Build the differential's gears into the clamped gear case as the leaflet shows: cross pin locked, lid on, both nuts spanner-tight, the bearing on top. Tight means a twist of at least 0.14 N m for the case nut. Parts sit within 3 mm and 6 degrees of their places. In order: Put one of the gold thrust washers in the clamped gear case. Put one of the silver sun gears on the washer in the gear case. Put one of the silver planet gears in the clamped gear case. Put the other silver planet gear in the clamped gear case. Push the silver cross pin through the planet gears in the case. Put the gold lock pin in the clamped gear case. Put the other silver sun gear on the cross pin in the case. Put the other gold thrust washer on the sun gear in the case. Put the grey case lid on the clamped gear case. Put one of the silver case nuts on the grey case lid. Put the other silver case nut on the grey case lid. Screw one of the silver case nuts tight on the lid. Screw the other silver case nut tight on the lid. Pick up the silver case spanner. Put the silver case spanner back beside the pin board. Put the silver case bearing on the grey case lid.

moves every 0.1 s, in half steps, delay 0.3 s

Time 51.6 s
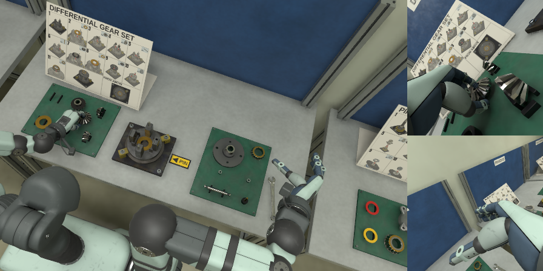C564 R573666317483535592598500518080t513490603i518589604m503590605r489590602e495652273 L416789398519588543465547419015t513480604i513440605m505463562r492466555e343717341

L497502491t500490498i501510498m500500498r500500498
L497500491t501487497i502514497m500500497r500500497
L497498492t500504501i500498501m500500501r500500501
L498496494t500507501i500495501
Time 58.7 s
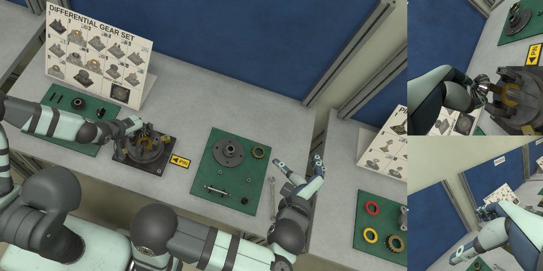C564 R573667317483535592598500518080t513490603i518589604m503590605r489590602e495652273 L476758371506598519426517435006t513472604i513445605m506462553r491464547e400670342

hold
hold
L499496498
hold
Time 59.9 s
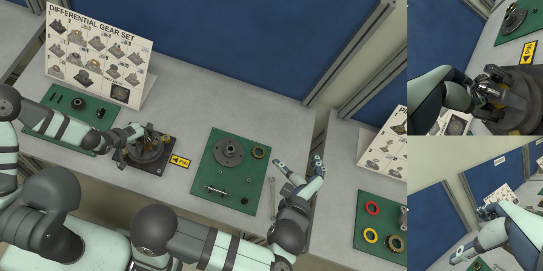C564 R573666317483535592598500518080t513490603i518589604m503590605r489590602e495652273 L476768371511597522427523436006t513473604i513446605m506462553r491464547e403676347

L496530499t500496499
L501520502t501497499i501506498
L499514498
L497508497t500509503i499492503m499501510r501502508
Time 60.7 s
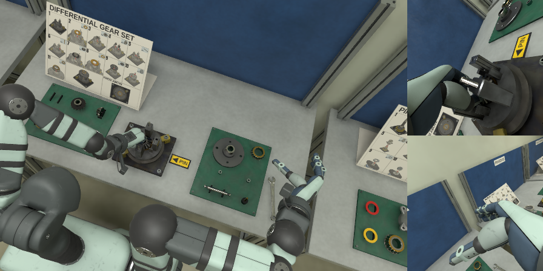C564 R573666317483535592598500518080t513490603i518589604m503590605r489590602e495652273 L476775371511597523427523436001t512470604i513449605m505464561r492466552e407681351

L497506499500492500500t502492498m500500498r500500498
L499506498500492500500i501506498m500500497
L497508499500490500500
L498508501500490500500t502494499m500500497r500500498
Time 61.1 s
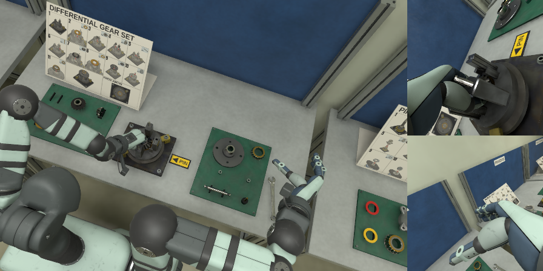C564 R573666317483535592598500518080t513490603i518589604m503590605r489590602e495652273 L476777371510597523428523434002t512471604i513448605m505463562r492466555e410682351

L497508499500490500500
L499510498500492500500
L500512500500494500500
L500514500
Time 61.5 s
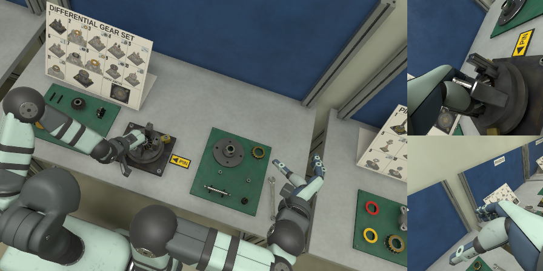C564 R573666317483535592598500518080t513490603i518589604m503590605r489590602e495652274 L476777371508597524433523429001t511470604i513448605m505463558r492466552e414681349

hold
hold
L500512500t502496499i500505499
L500506500t501499500i500502500
L500502500t500501500i500499500
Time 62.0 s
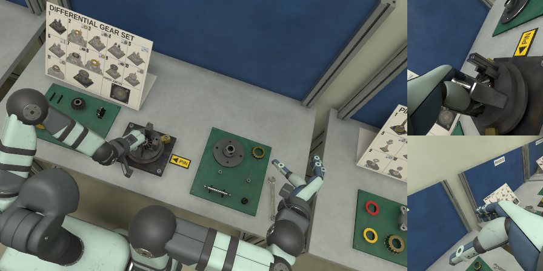C564 R572666317483535592598500518080t513490603i518589604m503590605r489590602e495652274 L476777370508597524435523428001t510469604i513448605m505463558r492466552e415681349

L498496501500502500500
L498486501500508500500t500501500
L497474503501512502500t500501500i500499500
L496464501500512500500t500503500i500496500
L497458497500510500500t501507500i500495500m500500501r500500501
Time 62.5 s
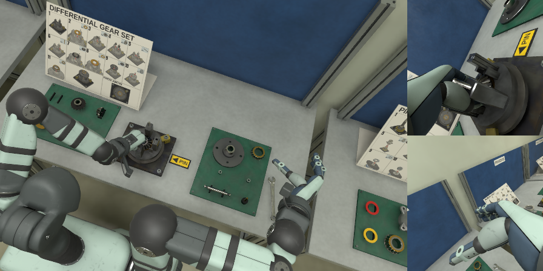C564 R573666317483535592598500518080t513490603i518589604m503590605r489590602e495653273 L476777371509597523434523429003t510471604i513447605m505463558r492466552e413681349

L497438497500506500500t502507501i500497500m500500502r500500502e458472482
L497422499m500501503r500501503
L497422499t502503501
L499438498i499500500m500500502r500500502
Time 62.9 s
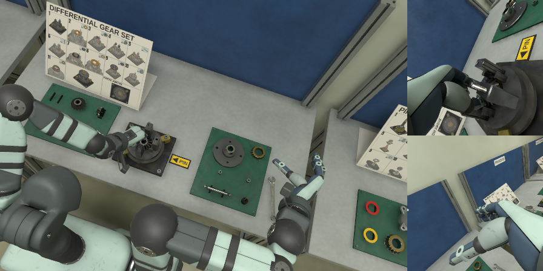C564 R573666317483535592598500518080t513490603i518589604m503590605r489590602e495652273 L475767371510597523428523435010t511476604i513443605m505463559r492466552e404676346

L499464498
Lm500499501
Lm500499501
hold
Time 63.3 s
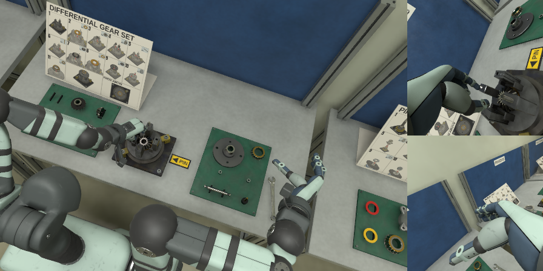C564 R573666317483535592598500518080t513490603i518589604m503590605r489590602e495652273 L475754371510597523428523435013t512479605i513442605m505464561r492466555e399669340

hold
hold
L497498499
L496500499
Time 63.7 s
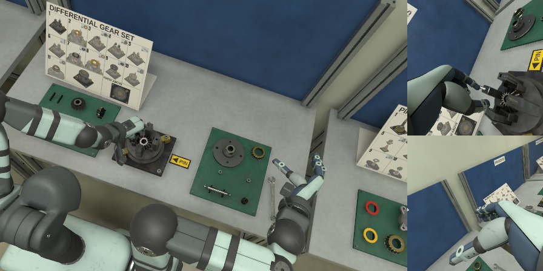C564 R573666317483535592598500518080t513490603i518589604m503590605r489590602e495653273 L475754371510597522428522435013t512479605i512442605m505463562r492466555e399669340

hold
hold
hold
L497520499497502503500
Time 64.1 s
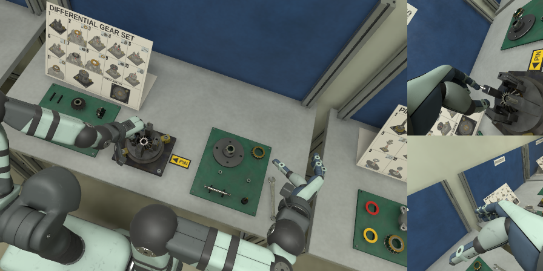C564 R573666317483535592598500518080t513490603i518589604m503590605r489590602e495653273 L475754371510597523428523435014t512479605i512442605m505463562r492466555e398669341

L498542501492504509500
L499554503492502509500
L501554502496502506500
L499552498
L497548497500500500500
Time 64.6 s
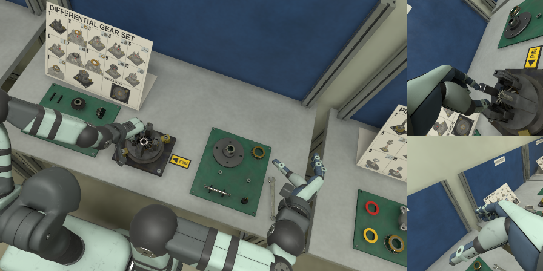C564 R573666317483535592598500518080t513490603i518589604m503590605r489590602e495653273 L475760371506598519426517435014t512479605i512442605m505463562r492466555e401673344

L497538497
L497530499
L497522499
L497518499
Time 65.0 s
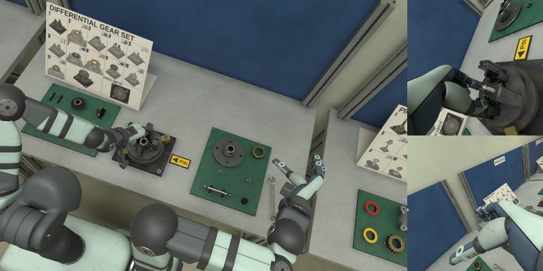C564 R573666317483535592598500518080t513490603i518589604m503590605r489590602e495652273 L475771371505598518425515435013t512479605i512442605m505463562r492466555e406678348

L497516499
L497522497
L496522499
L494510502r499501501
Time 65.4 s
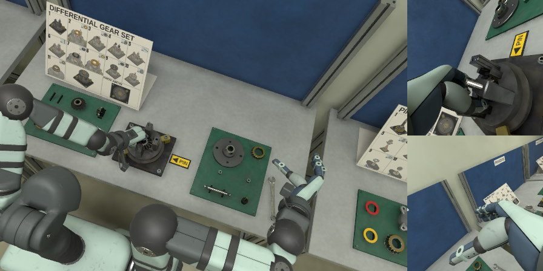C564 R573666317483535592598500518080t513490603i518589604m503590605r489590602e495652273 L475774372506598518426516435013t512479605i512443605m505463562r492466555e407680350

L492504503i500499500
L490502501
L488500502r500501501
L488500502
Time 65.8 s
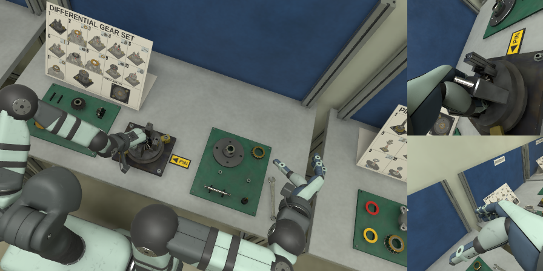C564 R573667317483535592598500518080t513490603i518589604m503590605r489590602e495653273 L475778371505598518425516435013t512479605i512443605m505463562r492466555e408682351

Lr500501501
hold
hold
L492500501
L496500499
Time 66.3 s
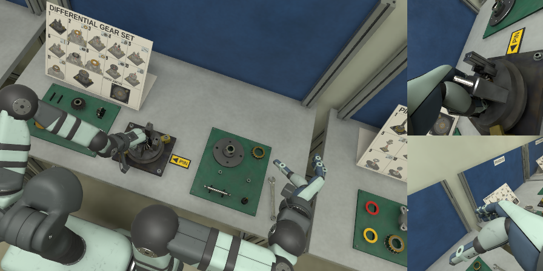C564 R573667317483535592598500518080t513490603i518589604m503590605r489590602e495653273 L475778371504598518425515435014t512479605i513442605m505463562r492466556e408682351

L497496499r500501500e496506506
L497492499
L497482499
L497472499
L496464499r500500499
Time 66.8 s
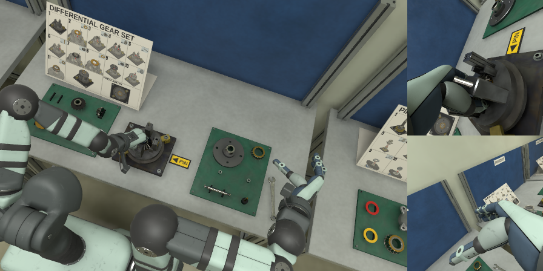C564 R573666317483535592598500518080t513490603i518589604m503590605r489590602e495652273 L475777371504598518425515435014t512479605i513442605m505463562r491467556e408682351

L496456499r500500499
L497438499
L497422499r500499500
L499422498
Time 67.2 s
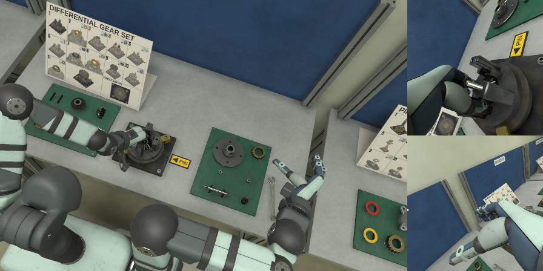C564 R573666317483535592598500518080t513490603i518589604m503590605r489590602e495652273 L475770371505598518426516435014t512479605i513442605m505463562r492467556e405678348

L499436496
L497464499
hold
L498498501
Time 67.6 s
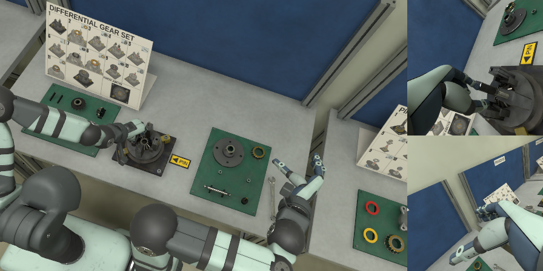C564 R573666317483535592598500518080t513490603i518589604m503590605r489590602e495652273 L475755371505598518426516435014t512479605i513442605m505463562r492466556e399670341

hold
L495498497t500501500i500499500
L479498501501494502500t500504500i500496500
L458498508500488506500t500508500i500492500
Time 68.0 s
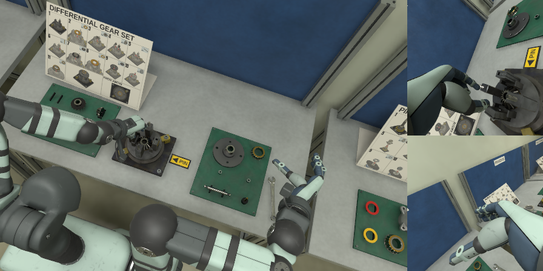C564 R573666317483535592598500518080t513490603i518589604m503590605r489590602e495652273 L475754371505598518426515435014t512479605i513442605m505463562r492466556e398669340

L433496514499480509500t500510500i500490500
L415496518500474513500t500511500i500490500
L407502518500472513500i500493500e470492487
L405512519499472515500e473498494
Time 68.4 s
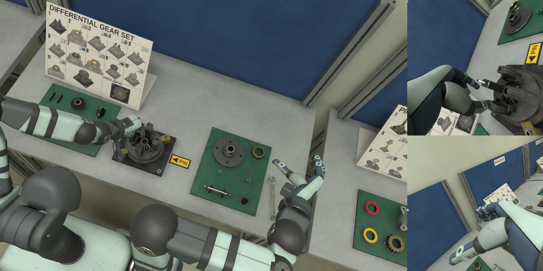C564 R573666317483535592598500518080t513490603i518589604m503590605r489590602e495652273 L467754373500598518431512429024t512486605i513435605m505463562r492466556e395667338

L408526520499472515500
L414540520500474513500
L416548519500474513500
L419554516500476513500
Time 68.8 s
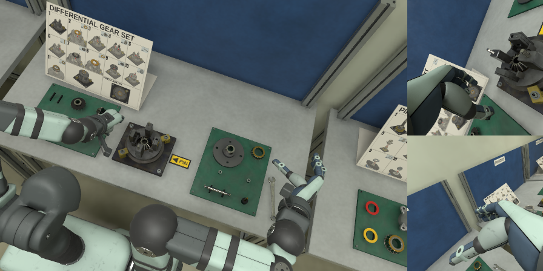C564 R573666317483535592598500518080t513490603i518589604m503590605r489590602e495652273 L447756377486598515446506416034t512493605i513429605m505463562r492466556e389666336

L429562513499478511500
L441566511499482509500
L454560509501486508500
L472546505502492506500
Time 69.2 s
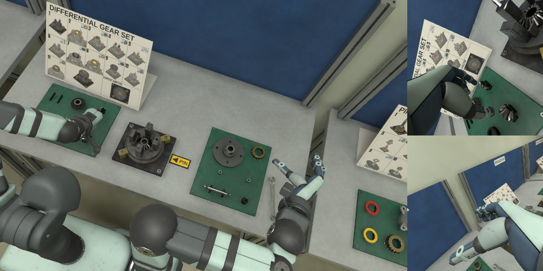C564 R573666317483535592598500518080t513490603i518589604m503590605r489590602e495652273 L432766381477597512459502409035t512493605i513428605m505463562r492466556e390670341

L487524500501496502500
L495508497
hold
hold
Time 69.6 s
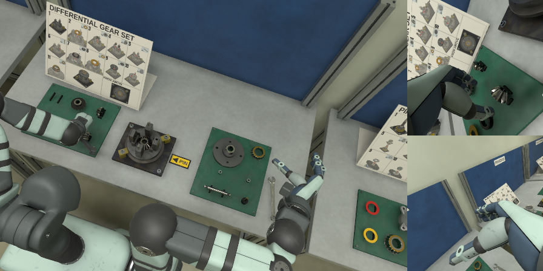C564 R573666318483535592598500518080t513490603i518589604m503590605r489590602e495652273 L423778383471595510468500405035t512493605i513428605m505463562r492466556e393675347

L500514500500502500500e496516514
L500530500500504500500
L498534501500504500500
L497528499
